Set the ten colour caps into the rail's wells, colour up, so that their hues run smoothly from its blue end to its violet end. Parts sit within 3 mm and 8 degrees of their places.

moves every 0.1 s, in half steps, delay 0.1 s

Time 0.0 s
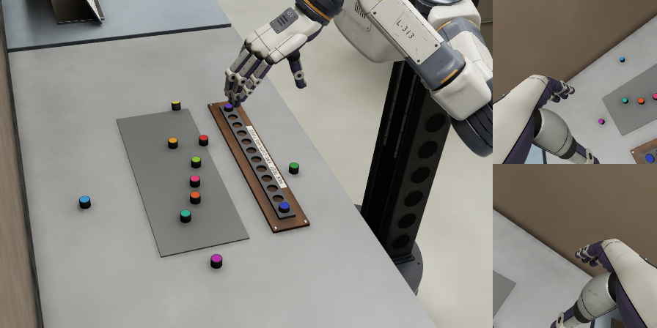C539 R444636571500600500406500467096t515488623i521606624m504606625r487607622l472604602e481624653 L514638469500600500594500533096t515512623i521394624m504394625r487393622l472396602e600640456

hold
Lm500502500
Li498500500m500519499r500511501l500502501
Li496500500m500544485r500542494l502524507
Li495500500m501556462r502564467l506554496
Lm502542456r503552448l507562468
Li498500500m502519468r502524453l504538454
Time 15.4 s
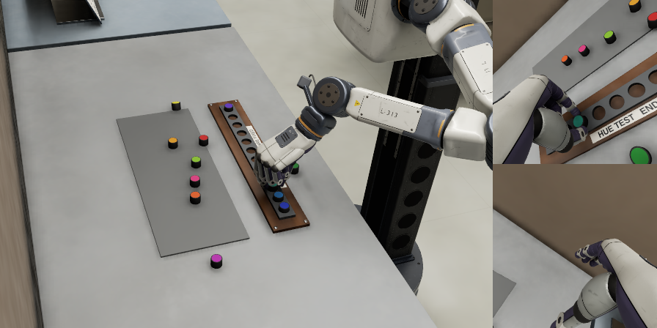C539 R444636571500600500406500467096t515488623i521606624m504606625r487607622l472604602e481624653 L523713497500600500594500533008t515470624i515439625m507454563r490457556l478458551e616652459

hold
L500502500t500495499i500505499
Lt500501500i500501500
Lt500502500i500498500
L500500500t500504500i500496500
L500490500t500510500i500489500m500500502r500501502l500501501
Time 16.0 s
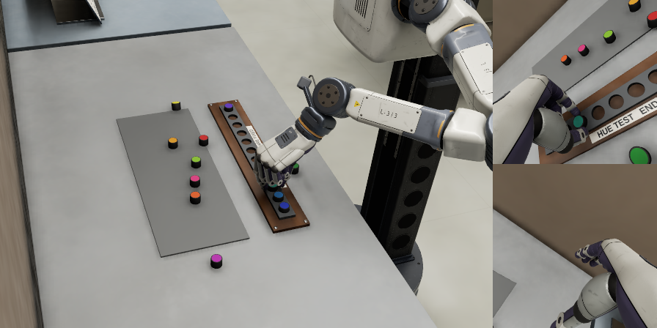C539 R444636571500600500406500467096t515488623i521606624m504606625r487607622l472604602e481624653 L523713497500600500594500533012t515472624i515436625m507454563r490457556l478458551e616652459

L502478500500502500500t500515500i500483500m500502506r501503503l501502505
L504470507500514500500t500512500i500487500m499501506r500502506l500501504
L509470514500528500500m499500506r500501504l501502504
L515478522500536500500t500502500m500500506r500500503l501501505
L520486527500538500500m500501505r500500502
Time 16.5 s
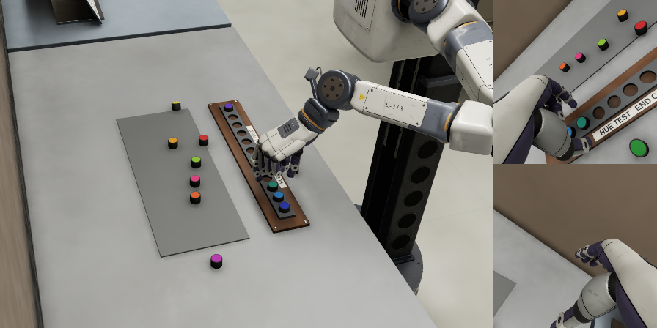C539 R444636571500600500406500467096t515488623i521606624m504606625r487607622l472604602e481624653 L525707500500600500598500518033t515486624i515421626m506456571r490460562l479461556e619647458

L522492530500538500500r500500502
L522494530500538500500r500500502
L522498530502538500500r500500502
L521500532502538500500r500500502
L521502532500538500500
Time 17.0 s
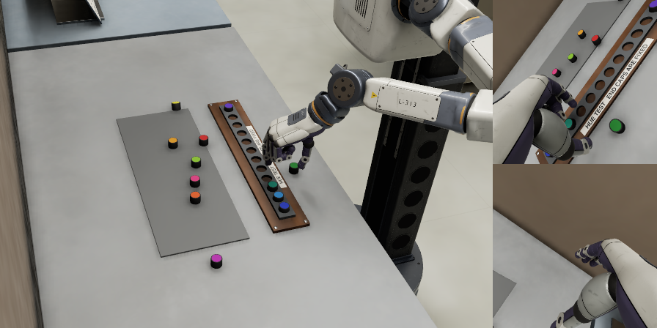C539 R444636571500600500406500467096t515488623i521606624m504606625r487607622l472604602e481624653 L530706507500600500599500485033t515486624i515421626m506457574r490460565l479461559e623641459

L521504532500538500500
L520508529500538500500
L520510527500536500500
L515514522500532500500
L511516515500526498500
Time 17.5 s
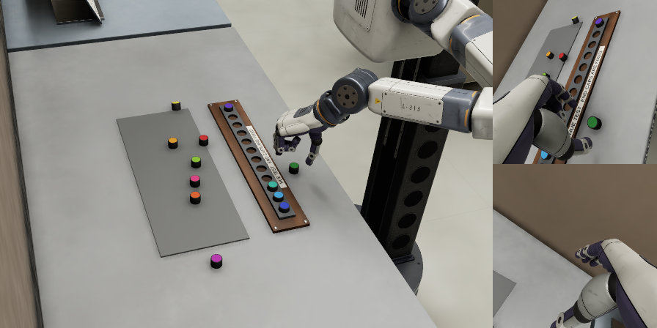C539 R444636571500600500406500467096t515488623i521606624m504606625r487607622l472604602e481624653 L535708514499600499589500455033t515486624i515421626m506457574r490460566l479461559e624640459

L504512507502516499500
hold
L500502500500500500500
L500500500
hold
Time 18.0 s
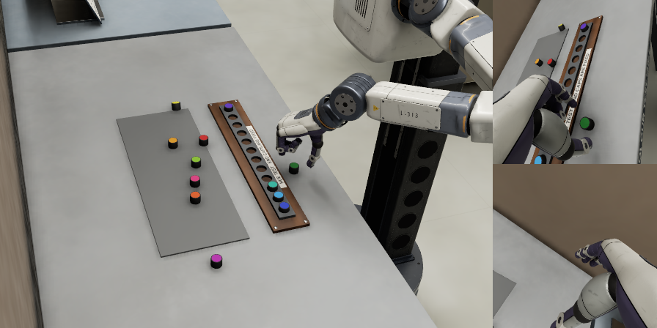C539 R444636571500600500406500467096t515488623i521606624m504606625r487607622l472604602e481624653 L536709515500600500586500449033t515486624i515421626m506457574r490460566l479461559e624641459

hold
L499516498t500488500i500512500
L499532498
L498532500t500488500i500513500
L500520500t500489500
L500510500t500491500i500506500
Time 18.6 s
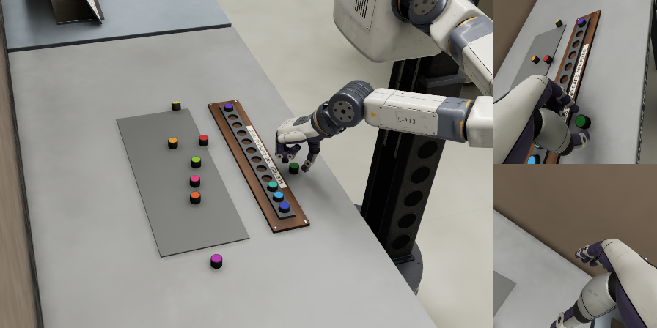C539 R444636571500600500406500467096t515488623i521606624m504606625r487607622l472604602e481624653 L536714515500600500586500449014t515474625i515433626m506457574r490460566l479461559e623644459

Lt500496500i500506500
Lt500500499i500503499
Lt501496498i501507498m500500499r500500499
L500494500500494500500t501491497i501509497m500500497r500500497l500500497
L498486500500486500500i501508498l501500497
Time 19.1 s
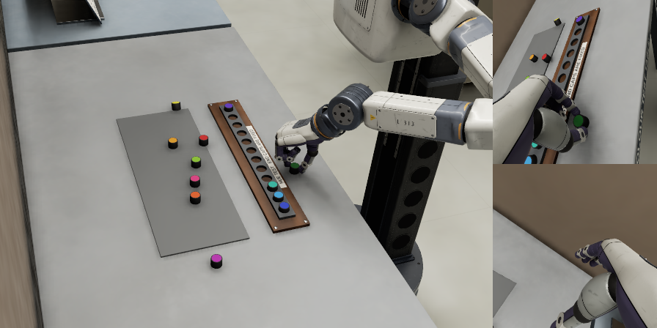C539 R444636571500600500406500467096t515488623i521606624m504606625r487607622l472604602e481624653 L536715515500600500586500449008t515470624i515438625m506457573r490460565l479461559e623644459

L495474497500474500500t501491498m500500497r500500497
L490466491500464500500m500500497r500500497l501499497
L480466487500460500500t500493498i501506498m500500497
L475470484500458500500t500496499i501504499m500500497r500500497
L472478481500458500500m500500497r500499498l500499499
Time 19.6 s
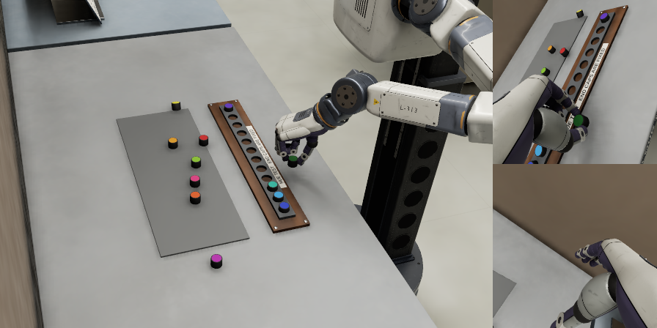C539 R444636571500600500406500467096t515488623i521606624m504606625r487607622l472604602e481624653 L533708513500600500596500474007t515469624i515438625m506456569r490460560l479460554e622644459

L468484478500460500500m500500499r500498499
L467492476500460500500i500504499
L467498476500460500500
L466506478498458500500e460540497
L468512478498458500500m500500501r499500501l500500501
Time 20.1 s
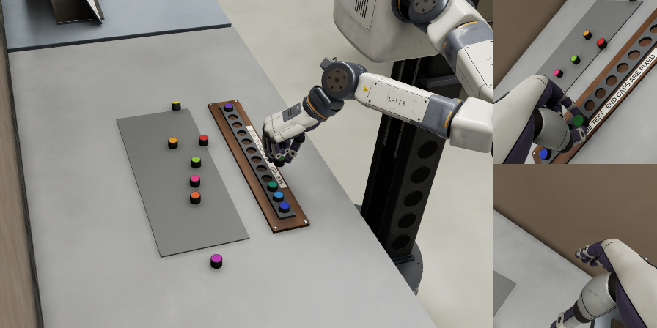C539 R444636571500600500406500467096t515488623i521606624m504606625r487607622l472604602e481624653 L525705507500600501600500509008t515470624i515437626m506456567r491458559l479459554e615652458

L477518484498464500500
L486520491500472500500
L495514497500484500500
L498506500
hold
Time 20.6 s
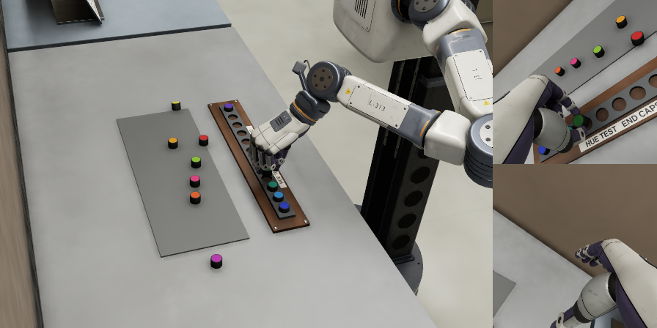C539 R444636571500600500406500467096t515488623i521606624m504606625r487607622l472604602e481624653 L521709505500600500595500533008t515470624i515437626m506456568r490459560l479459555e609658459

hold
L502506500
L502510499
L500512498
L500512498
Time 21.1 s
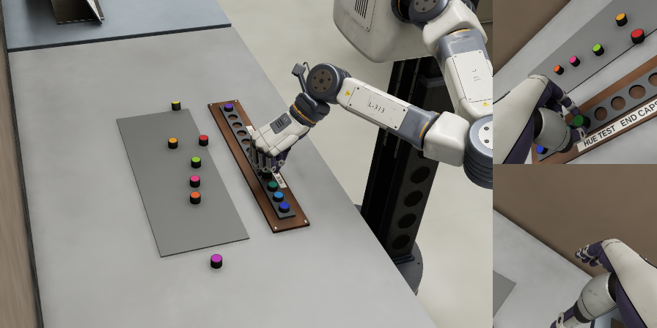C539 R444636571500600500406500467096t515488623i521606624m504606625r487607622l472604602e481624653 L521711504500600500595500533008t515470624i515437626m506456568r490459560l479459555e609659459

L500512500
L500510500
L500506500
L500504500
hold
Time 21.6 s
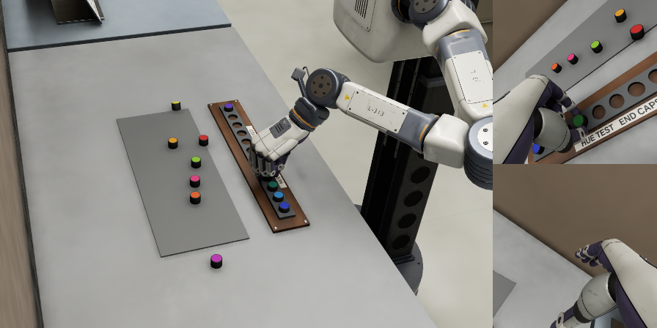C539 R444636571500600500406500467096t515488623i521606624m504606625r487607622l472604602e481624653 L521713504500600500595500532008t515470624i515437626m506456568r490459560l479459555e609659459

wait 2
Lt500498500i500502500
L500502500t500501500i500501500
Lt500502500i500498500
L500500500t500504500i500496500
L500490500t500510500i500488500m500500502r500500501l500501501
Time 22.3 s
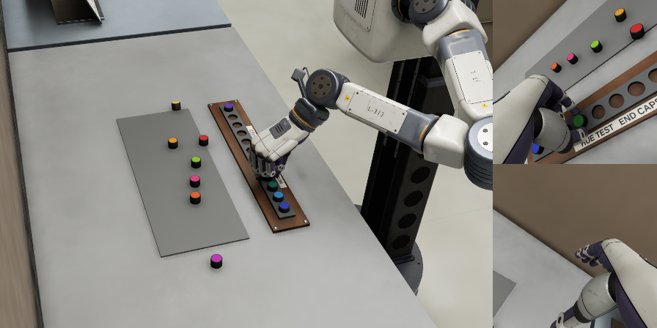C539 R444636571500600500406500467096t515488623i521606624m504606625r487607622l472604602e481624653 L521713504500600500595500532011t515472624i515436626m506456568r490459560l479459555e609660459

L498476500t500514500i500480499m500501503r500501503l500500502
L491460502i500486499m500500505r500501504l500500502
L478454507i500494500r500501503l500500502
L451452515i500501500m500499503r500500502l500500502
L425458521r500500502
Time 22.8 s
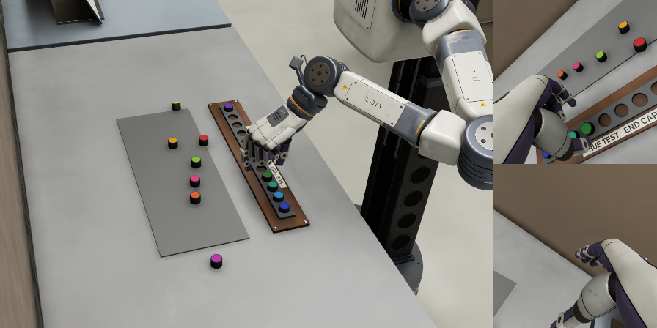C539 R444636571500600500406500467096t515488623i521606624m504606625r487607622l472604602e481624653 L517704506500600500595500532033t515485624i515419625m506456573r490460564l478460558e604661459

L407470528
L403486529l501501501e391540526
L402502531e396534533
L407512528e409530536
L423524523e430528535
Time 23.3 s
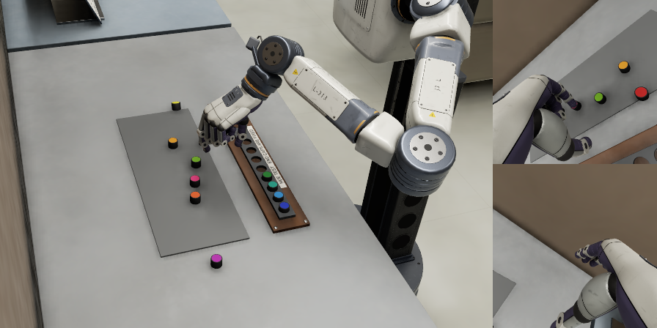C539 R444636571500600500406500467096t515488623i521606624m504606625r487607622l472604602e481623653 L493701513501600500595499532033t515486624i515420625m506456574r490460566l479461559e578671466

L441532517e455522526
L465532508
L485526505
L498514501
hold
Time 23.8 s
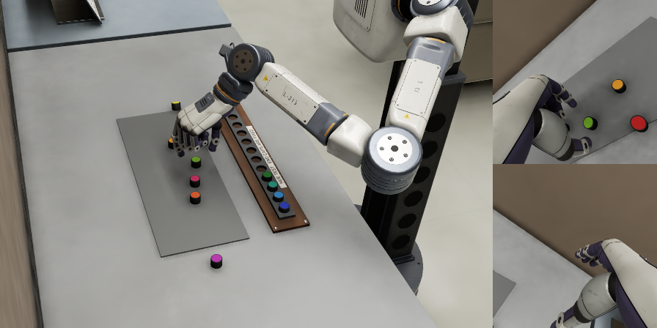C539 R444636571500600500406500467096t515488623i521606624m504606625r487607622l472604602e481624653 L484707515501600500595499532033t515486624i515420625m506456574r490460566l479461559e571675471

hold
L500518502t501494500i500506500
L497536505t501488500i500512500
L499536506t500488500i500512500
L500522502t500490500i500512500
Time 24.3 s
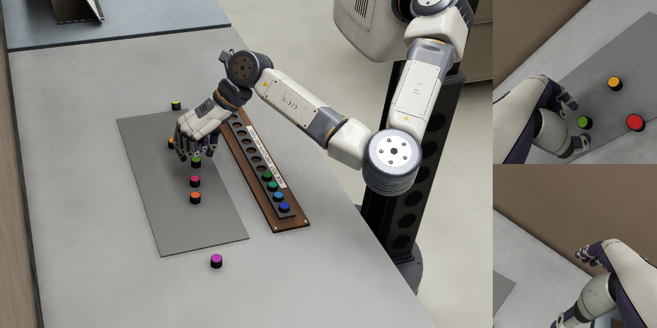C539 R444636571500600500406500467096t515488623i521606624m504606625r487607622l472604602e481624653 L484712516500600500595500532018t515477624i515430625m507456574r490460566l479461559e572677472

L500510498t499490500i500510500
Lt500499499i500503499
L500500500t500493498i501507498m500500497r500500497l500500498
Lt501493498i501508498
L500494500m500500497r500500497l501500497
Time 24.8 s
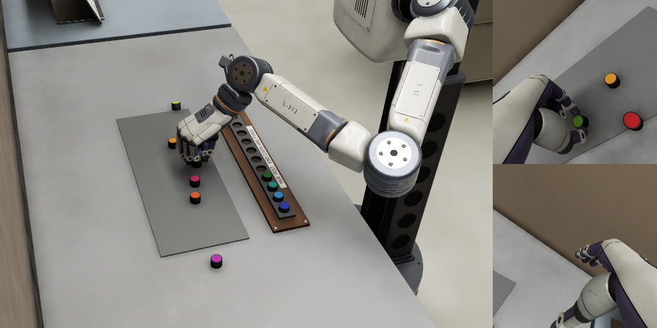C539 R444636571500600500406500467096t515488623i521606624m504606625r487607622l472604602e481624653 L484714516500600500595500532008t515470624i515438625m507456572r490460564l478461558e572677472

L504486499m500500497r500500497l501499498
L519474498t501492498i501507498m500500497l501499498
L538464497m500500497r500500497l500500498
L565464493m500500497r500500497l500500498
L591470490
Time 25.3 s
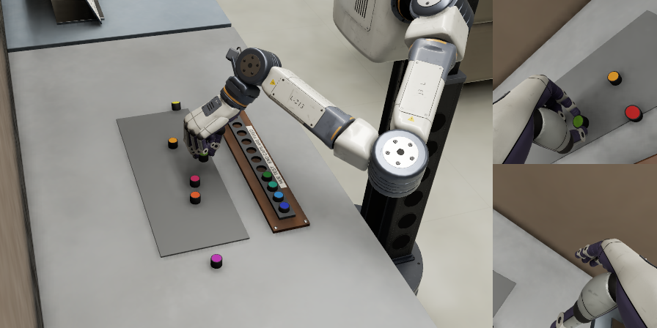C539 R444636571500600500406500467096t515488623i521606624m504606625r487607622l472604602e481624653 L491707515500600500595500532008t515470624i515439625m507456568r490460560l479460554e577675469

L606482488m500500497r500499497l500499498
L606494488e590462466
L594508491m500500497l500499498e584462473
L576516493
L546520494m500499498r500499499l500499499
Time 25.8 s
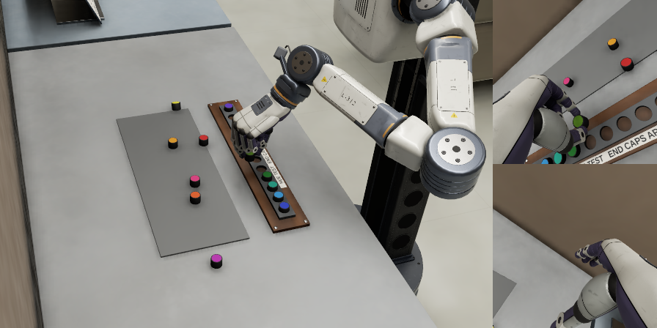C539 R444636571500600500406500467096t515488623i521606624m504606625r487607622l472604602e481624653 L515707513500600500595500533008t515470624i515438625m507456564r490459557l478459552e597666461

L523518497
L508512500
Lr499498499
hold
hold
L500506500
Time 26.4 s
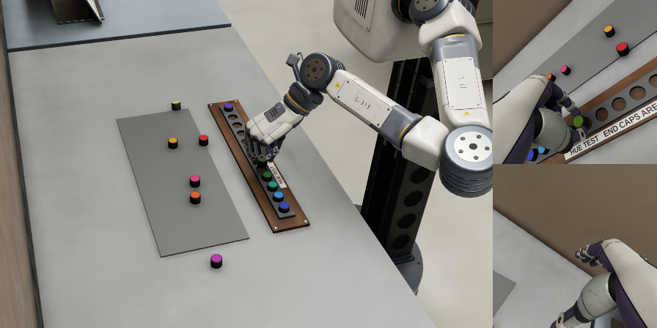C539 R444636571500600500406500467096t515488623i521606624m504606625r487607622l472604602e481624653 L518709512500600500595500532008t515470624i515438625m507455563r489457556l478458551e601665461

L498510500
L498512500
L500512500
L500512500
L500510500
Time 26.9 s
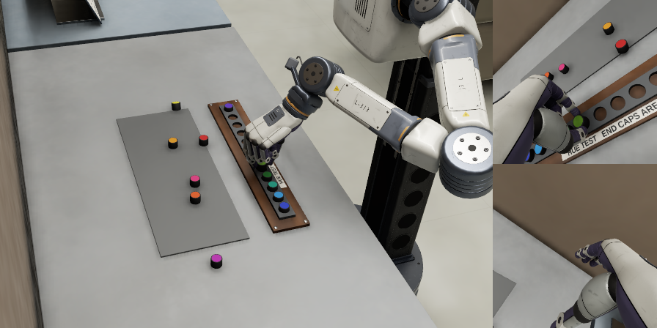C539 R444636571500600500406500467096t515488623i521606624m504606625r487607622l472604602e481624653 L518712512500600500595500532008t515470624i515438625m507455563r489457556l478458551e601666461

L500506500
hold
L500502500
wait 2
Lt501496499i501504499
L500502500t500501500i500501500
Lt500502500i500498500
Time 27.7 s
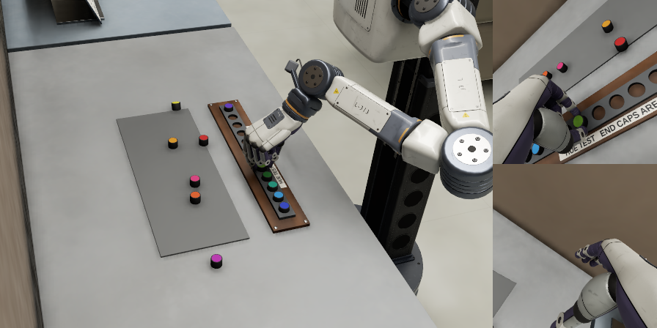C539 R444636571500600500406500467096t515488623i521606624m504606625r487607622l472604602e481624653 L518713512500600500595500532009t515471624i516438625m507455563r489457556l478458551e601667461

L500500500t500504500i500496500
L500488500t500510500i500488500m500500502r500501502l500501501
L497478503t500515500i500483500m500503504r501503503l501502505
L485472519496500499500t500511500i500487500m500502507r500501505l500501503
L468474540492502498500m499502508r500501503l501502505
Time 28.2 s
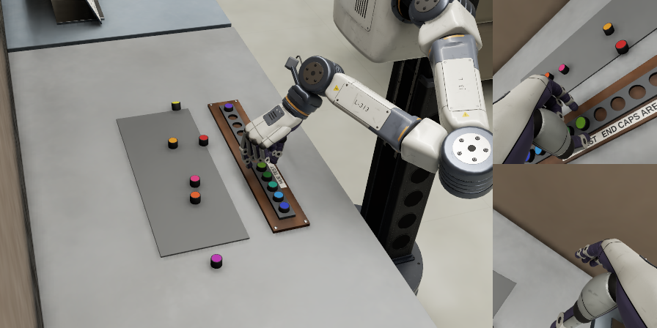C539 R444636571500600500406500467096t515488623i521606624m504606625r487607622l472604602e481624653 L517709513500600499595500533030t515484624i515422625m507457567r490459559l478460554e599667461

L446480565491506496500m499500506r500499505l501501504
L429486582489508493500m500499504r500501505e356552555
L420490594485508492500m500499502r500501505e341544572
L420492594485508494500r500500502l500500502e352528580
L422496597485508494500m500500501r500500501e366518588
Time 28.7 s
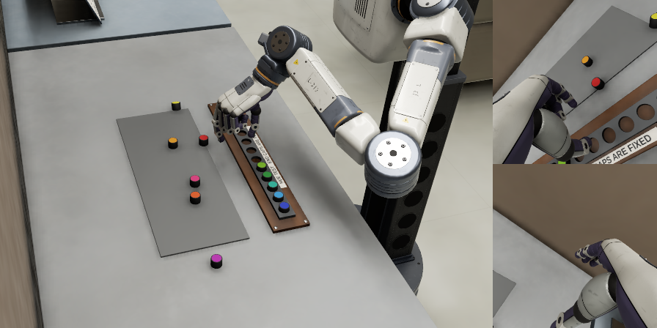C539 R444636571500600500406500467096t515488623i521606624m504606625r487607622l472604602e481624653 L501706533505599489596498527032t515486624i515420625m506456573r490460566l479461559e565679476

L423498593487508495500e382506590
L422500595487508495500e391496596
L422502595487508495500e401490598
L422504595487508495500e411480600
L425506591487508495500e419462592
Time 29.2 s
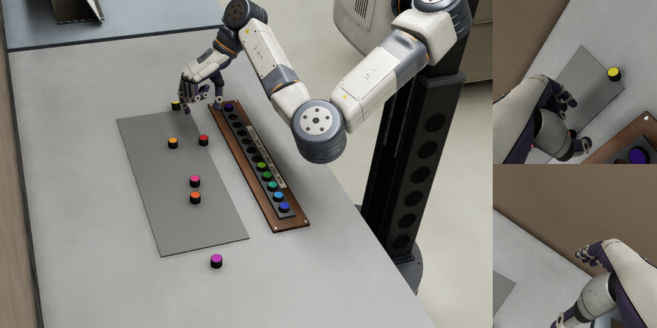C539 R444636571500600500406500467096t515488623i521606624m504606625r487607622l472604602e481624653 L481706556509597476598496521032t515486624i515420625m506457574r490460566l478461560e538677500

L434508579489506495500e433458583
L444512565491506496500e450470573
L461514542494504499500
L478514524
hold
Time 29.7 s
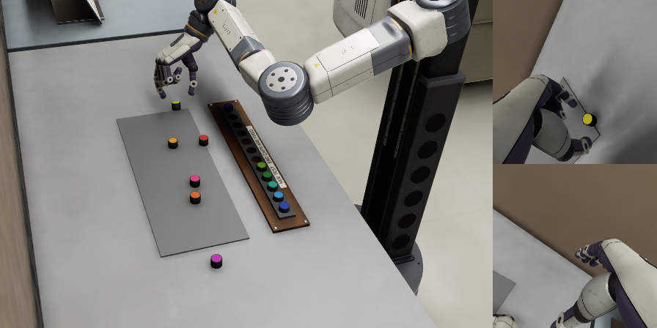C539 R444636571500600500406500467096t515488623i521606624m504606625r487607622l472604602e481624653 L469708570511594469598494517032t515486624i515420625m506457574r490460566l478461560e527671516

L498502501500500500500
L500500500
hold
hold
L501516494t500488500i499512500
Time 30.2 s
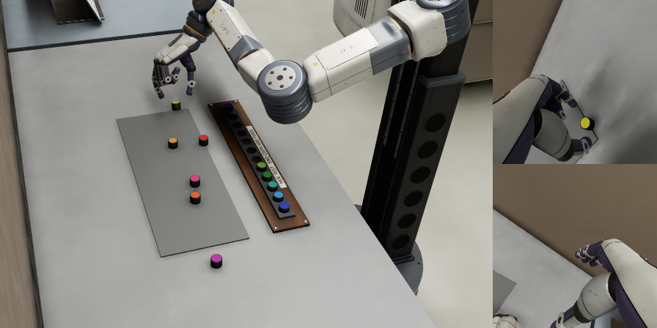C539 R444636571500600500406500467096t515488623i521606624m504606625r487607622l472604602e481624653 L469709571511594468598494517032t515486624i515420625m506457574r490460566l478461560e527671517

L502530490
L502532490498500500500t500489500i500512500
L501520494t500491500i501511500
L500508498t500491500i500506500
Lt500498500i500506500
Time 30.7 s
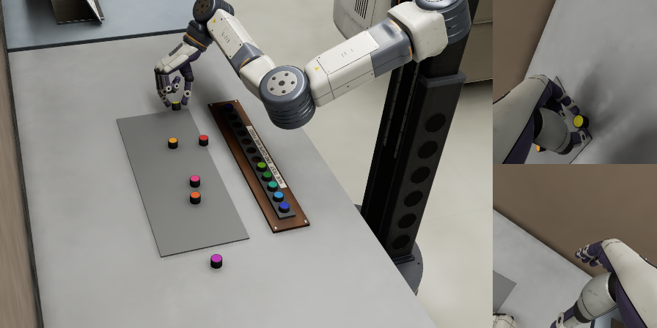C539 R444636571500600500406500467096t515488623i521606624m504606625r487607622l472604602e481624653 L469714569511594468598494517009t515471624i515437626m506457574r490460566l478461560e529674516

Lt500501500i500503499
Lt500498499i501508498m500500499r500500499l501500499
L502494500502500500500t501492498i502509497m500500497r500500497l501500497
L504488499
L515478487503498503500t501490498m500500497r500500497l501500497
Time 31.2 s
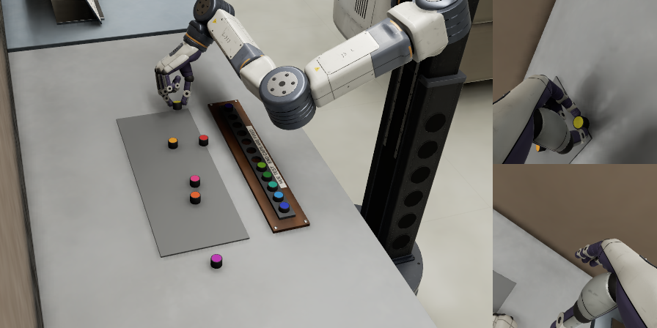C539 R444636571500600500406500467096t515488623i521606624m504606625r487607622l472604602e481624653 L470713569511594468598494517008t515471624i516440625m506456572r490460564l479461557e529674515

L529470472507496504500m500500497r500500497l501500497
L551468448511494505500m500500497
L566474429513494505500i500508498m500500497r500500497l500500498e549506413
L574482421513492505500t501492498m500500497r500500497l500500498e562506404
L574486419513492505500
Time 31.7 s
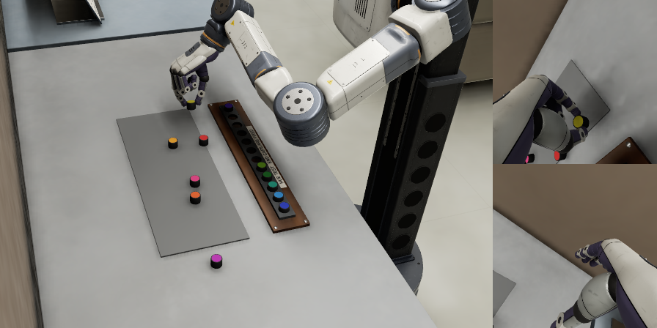C539 R444636571500600500406500467096t515488623i521606624m504606625r487607622l472604602e481624653 L482707556508597478598497521008t515470624i515439625m507456567r490460559l479461554e538675498

L574490421513492505500m500500497r500499498l500499498
L574494419513492505500
L575498417513492505500
L575500417513492505500m500499498r499499499l500499499e610490417
L575502417513492505500
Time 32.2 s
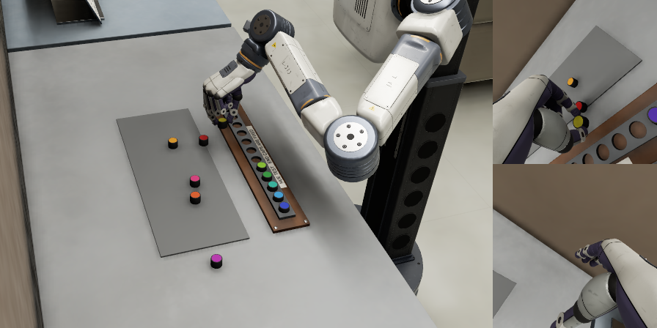C539 R444636571500600500406500467096t515488623i521606624m504606625r487607622l472604602e481624653 L500705536504599490596499528008t515470624i515439626m507456564r490459557l479459552e562676476

L572506420513494505500
L563510431512494503500r500499499l500499499
L552514444510494502500
L533514465506496501500
L520514478504498501500
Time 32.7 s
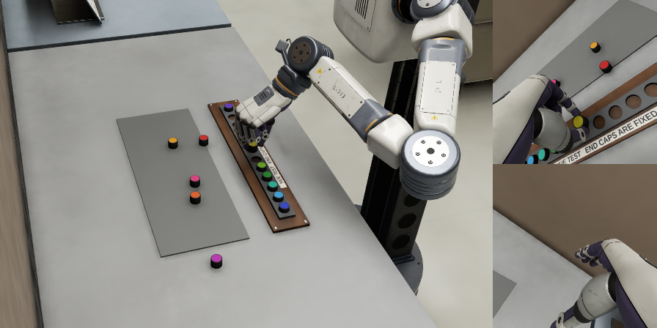C539 R444636571500600500406500467096t515488623i521606624m504606625r487607622l472604602e481624653 L515708521500600499595500532008t515470624i515439626m507455563r490458556l478458551e589670463

L506510491
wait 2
L500500500
hold
L500502500
L498506500
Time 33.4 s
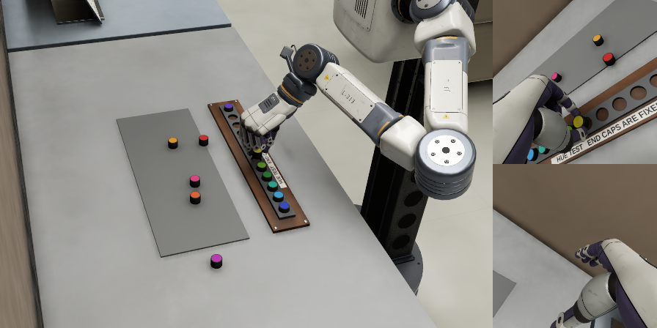C539 R444636571500600500406500467096t515488623i521606624m504606625r487607622l472604602e481624653 L516709520500600500594500533008t515470624i515439626m507455563r490458556l478458551e591669463

L498510501
L500512502
L500514500
L500512500
L500508498
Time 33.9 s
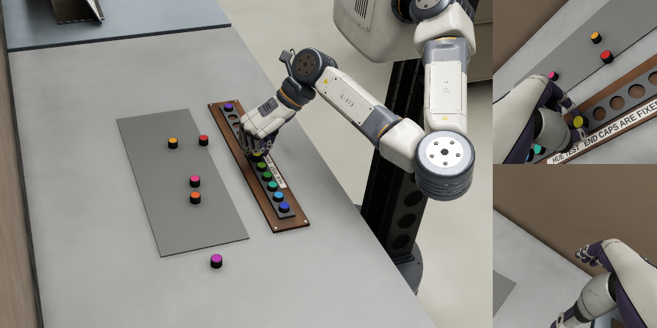C539 R444636571500600500406500467096t515488623i521606624m504606625r487607622l472604602e481624653 L515712520500600500594500533008t515470624i515439626m507455563r490458556l478458551e592670463

L500504500
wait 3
Lt501496499i501504499
L500502500t500501500i500501500
Lt500502500i500498500
L500500500t500504500i499496500
